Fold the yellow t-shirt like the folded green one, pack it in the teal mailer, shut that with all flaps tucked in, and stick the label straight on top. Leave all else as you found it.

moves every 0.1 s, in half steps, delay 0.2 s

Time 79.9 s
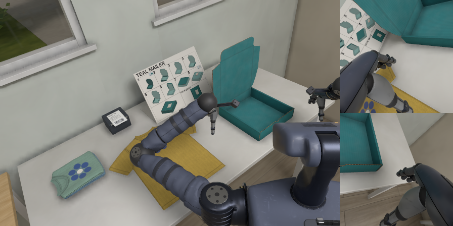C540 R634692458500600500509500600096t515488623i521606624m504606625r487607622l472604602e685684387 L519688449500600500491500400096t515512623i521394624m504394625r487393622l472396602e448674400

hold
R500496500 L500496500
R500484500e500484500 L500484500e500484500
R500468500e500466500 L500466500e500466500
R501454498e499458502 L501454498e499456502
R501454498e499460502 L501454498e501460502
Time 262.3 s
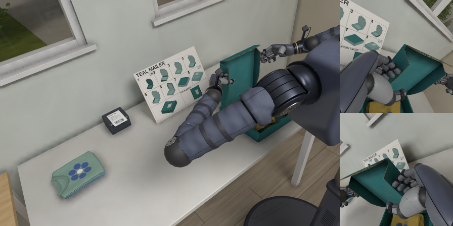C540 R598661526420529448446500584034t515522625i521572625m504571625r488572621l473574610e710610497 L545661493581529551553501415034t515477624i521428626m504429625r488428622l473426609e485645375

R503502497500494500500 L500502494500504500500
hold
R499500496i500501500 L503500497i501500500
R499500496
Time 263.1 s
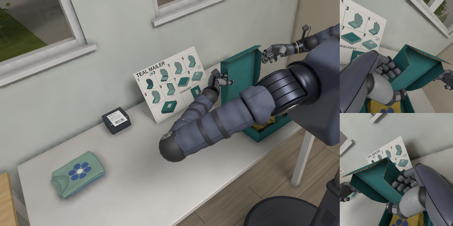C540 R599661525423529443441500581034t515522625i521572626m504571625r488572621l473574610e709609498 L544661491583529547549500413034t515477624i521428625m504429625r488428622l473426609e482640376

R504502493504494501500 L506502493505506504500
R505504491505494504500 L505504491505506504500i499500500
R507504490507492504500i501501501 L508506488507508504500
R508506488509490505500 L508506488508510507500
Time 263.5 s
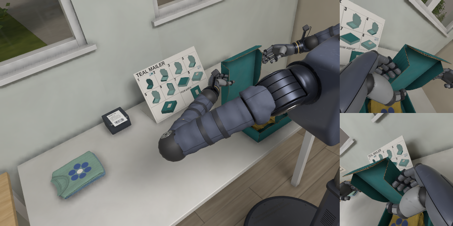C540 R600661525424529442439499579034t515522625i521572625m504571625r488572621l473574610e708609498 L545661490584530545547502412034t515477624i521428626m504429625r488428622l473426609e482639375

R508506486509490505500i501502501 L506508487508510507500
R510508486511490505500 L506508485508512507500
R510508486511488505500 L509510484508512507500
R511510484511486505500 L511508484508512507500
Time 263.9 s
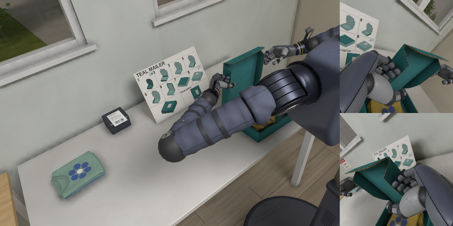C540 R602662522427530439434492575034t515522625i521572625m504571625r488572621l473574610e709610497 L546663488586531542541509409034t515477624i520429625m504429625r488428622l473426609e482639374

R511510484511488505500i500501500 L511510484508512509500i501499500
R508510486511488505500 L509510484508512509500
R508510486511488505500 L509510484508512509500
R508510486512490503500 L508510486508510509500
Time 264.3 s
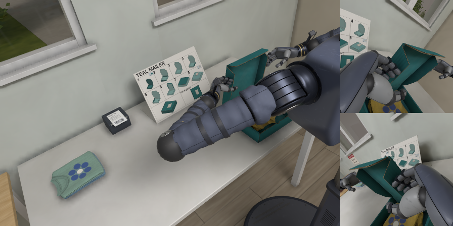C540 R605664519431533435428483568035t515522625i522572626m504571625r488572621l473574610e709612497 L548665484587533536532517407034t515477624i521429625m504429625r488428622l473426609e481637374

R508510486510494503500i499501500 L508508486508506507500
R508508486507498504500 L510508486508502507500
R508508488507500504500 L510508488507500504500
R507506492507500504500i500499500 L507508492505500504500
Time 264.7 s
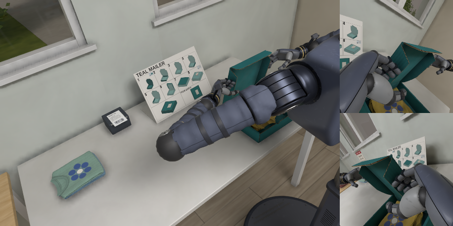C540 R607667516434536434425475561035t515522625i521572625m504571625r488572621l473574610e709613497 L549667480587536532524525406034t515477624i521429625m504429625r488428622l473426609e481636373

R504506493505500504500 L504506493505500504500i500501500
hold
R501500498
hold
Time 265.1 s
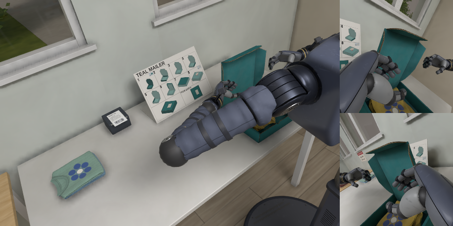C540 R608668514433537435426470560034t515522625i521572625m504571625r488572621l473574610e711615496 L551669478586538534523530408034t515477624i521428625m504429625r488428622l473426609e483640370

R500500500
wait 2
R505496506494498498500 L494496498495502496500
R509490513489496495500 L486490498492504491500
R508486521487496494500 L477486500491504489500
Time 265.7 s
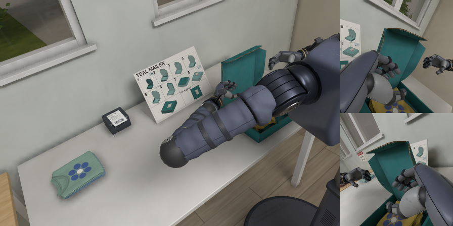C540 R608668514433537435426470560034t515522625i521572625m504571625r488572621l473574610e711615496 L551669478586538534523531408034t515477624i521429625m504429625r488428622l473426609e483640370

R509486526483496493500 L473484500487504488500
R508484529481496493500 L469482506484506485500
R506484535479496492500 L466484509482506484500
R503486538476494491500 L465486515482508482500
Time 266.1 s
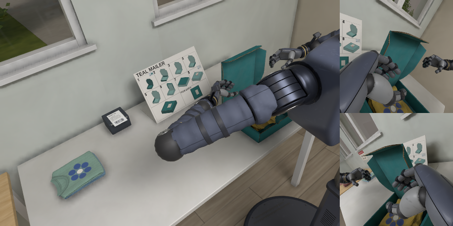C540 R610666517436534431423477560034t515522625i521572625m504571625r488572621l473574610e709612497 L548666478589534530523523405034t515477624i521429625m504429625r488428622l473426609e480632372

R498488543476492491500 L463490520482508482500
R491494545481490493500 L464494529484510485500
R484496549487488494500 L465496536488514490500
R478498554493484496500 L462496543495518496500
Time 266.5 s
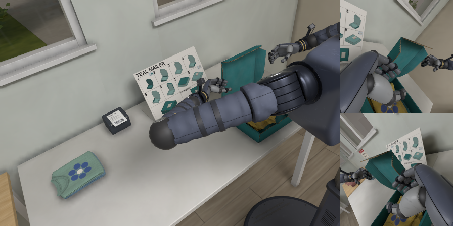C540 R611662526442524422419495559034t515522625i521572625m504571625r488572621l473574610e702610502 L539662481595524520519506402034t515477624i521429625m504429625r488428622l473426609e477625377

R471498556498480499500 L462498552498520499500
R460498551500478500500 L471498556500522500500
R451500540500478500500 L483498558500522500500
R450498521500480500500 L500498552500520500500
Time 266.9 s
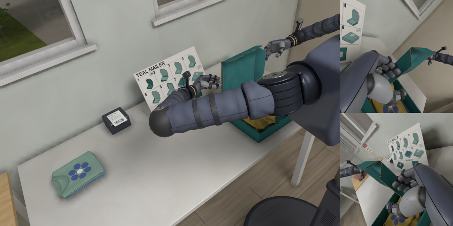C540 R607661537453521414413501549034t515522625i521572625m504571625r488572621l473574610e685614509 L531661489598520506506499400034t515477624i521429625m504429625r488428622l473426609e477624389

R455498504500482500500 L514498544500518500500
R464498489500486500500 L526496533500512500500
R470498483499490502500 L531498522500508500500
R474500482499494502500 L529500515500506500500
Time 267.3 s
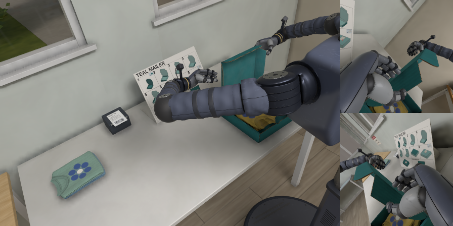C540 R598661543465521409407501536034t515522625i521572625m504571625r488572621l473574610e661623512 L530661499598520492492499400034t515477624i521429625m504429625r488428622l473426609e481626407

R478500483500496500500 L524500511500504500500
R486500492 L514498508
hold
hold
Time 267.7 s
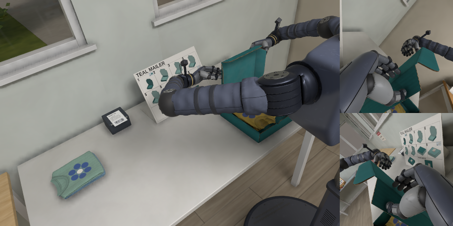C540 R591661539472520406404501529034t515522625i521572625m504571625r488572621l473574610e656623512 L536661504597520485485499401034t515478624i521429625m504429625r488428622l473426609e483627413

R502498499
hold
hold
R504500495504500501500 L504500493503500503500
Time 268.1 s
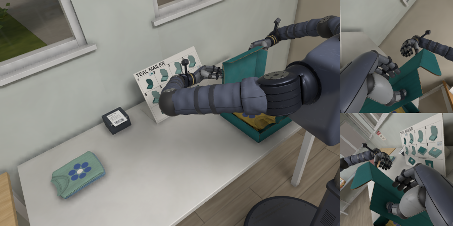C540 R590661538472520406404501528034t515522625i521572625m504571625r488572621l473574610e656623512 L537661505597520485485499401034t515478625i521429625m504429625r488428622l473426609e483627414

R507500490505500504500 L508500488507500504500
R511500484507500506500 L511500482509500505500
R514500481510500507500 L512502479508500507500
R515500477511500505500 L515502477510500507500
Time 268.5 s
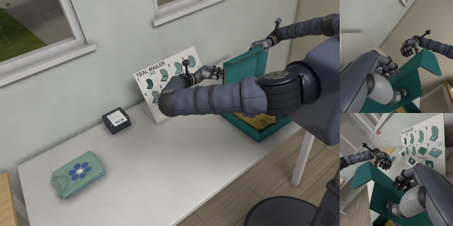C540 R591661537472522406404499528034t515522625i521572625m504571625r488572621l473574610e659622512 L537661503597522485485501401034t515478624i521429625m504429625r488428622l473426609e483627412

R515502475512502508500 L515502477512498508500
R515504477512504508500 L515504475513498506500
R513504477510504507500e541482495 L515504477511496505500
R512504479510504507500t499500500e535482495 L514504479511496505500
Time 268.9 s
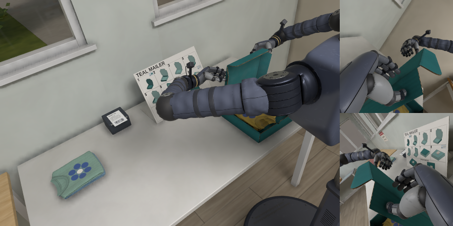C540 R594662533470528409405491528035t515522625i521572625m504571625r488572621l473574610e669617512 L540662499595528488485509401034t515478624i521429625m504429625r488428622l473426609e481627407

R510504480508504507500e536488492 L511504482511496505500
R509504484507504506500 L510504486509496505500
R505504489507502504500 L509504490505496504500
R504504495
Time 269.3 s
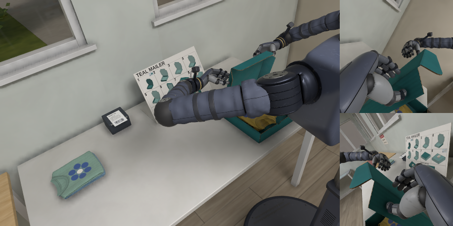C540 R597663528466533412406484531035t515522625i521572625m504571625r488572621l473574610e678614511 L543663495594533493487517402034t515478625i521429625m504429625r488428622l473426609e480627401

R501500498t500501499 L501502498
hold
hold
R501500498499502502500
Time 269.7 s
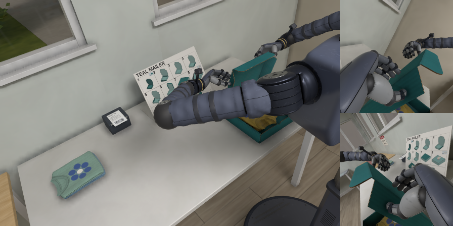C540 R598663527464535413407481531035t515522624i521572625m504571625r488572621l473574610e680614511 L544663493594535496489519402034t515478625i521429625m504429625r488428622l473426609e479628399

hold
R500500500500500500500t500500501
hold
hold
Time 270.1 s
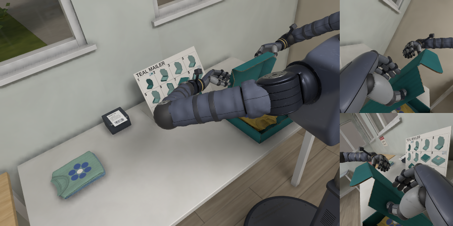C540 R598663527464535414407481532034t515523624i521572625m504571625r488572621l473574610e681614511 L544663493594535496489519402034t515478624i521429625m504429625r488428622l473426609e479628399

hold
R501500498 L502500499502500501500
R502500494501502502500 L506500495502498501500
R505502489501506502500 L507502492504496501500t499500499
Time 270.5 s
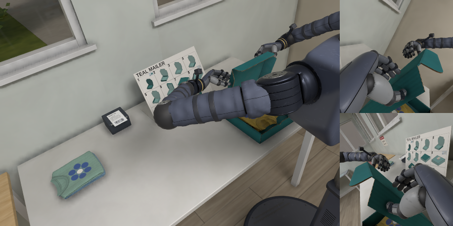C540 R598663527464535413407481531034t515522625i521572625m504571625r488572621l473574610e680614511 L544663493594535496489519402034t515478624i521429625m504429625r488428622l473426609e479628399

R508504488503508503500 L510502488506492500500
R508504486505510506500 L512504487506490500500
R507504481504512507500 L512506487508490500500
R507506481504512507500 L513506485508490500500
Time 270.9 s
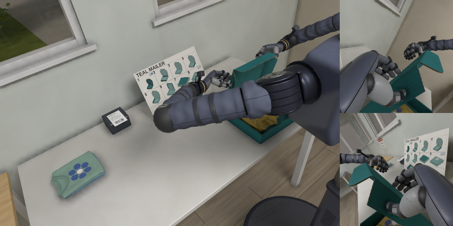C540 R599664525459535416409478535034t515522625i521572625m504571625r488572621l473574610e684614510 L546664492594535501493522403034t514478624i521429625m504429625r488428622l473426609e479629397

R507510481504512507500 L515508485508488500500t500500501
R508510479505512510500 L515510485510486501500
R508510479505512510500t500501499 L515510484512486501500t501499501
R508512479505514510500 L515510484512488501500
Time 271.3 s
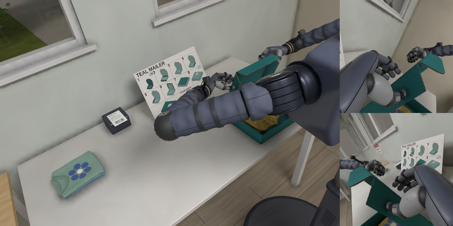C540 R600666521450535421414472542035t515522625i521572625m504571625r488572621l473574610e692615507 L548666489593535511501528404035t514479624i521429625m504429625r488428622l473426609e479632391

R509514478507512510500 L517514484512488501500t501498500
R509514478509510511500 L517514484513490504500
R508512479510508509500 L517514484513492504500
R507514481508506509500 L515514484512494503500
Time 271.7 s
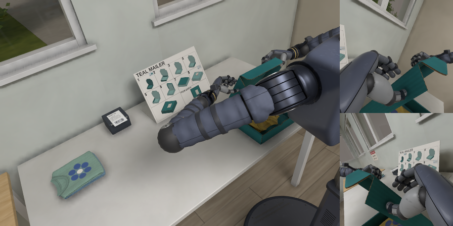C540 R602668517440535428420463548035t516522624i521572625m504571625r488572621l473574610e699618503 L551668486591535523509537407034t516478625i521429625m504429625r488428622l473426609e481638384

R507514483508504509500 L513514485512496503500t499498500
R506512485508502507500 L510514488511498505500
R506512487509500505500t499502501 L509512490509498505500
R503510488507500504500 L508510494508500502500
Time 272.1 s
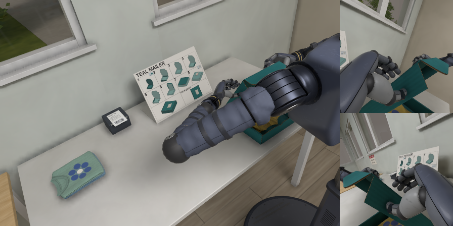C540 R604671514435536433425455548035t516522624i521572625m504571625r488572621l473574610e704621500 L554671482588536529511545411033t516477625i521429625m504429625r488428622l473426609e484644378

R502506494503500503500 L505506497504500501500t498500499
Rt499501500
hold
hold
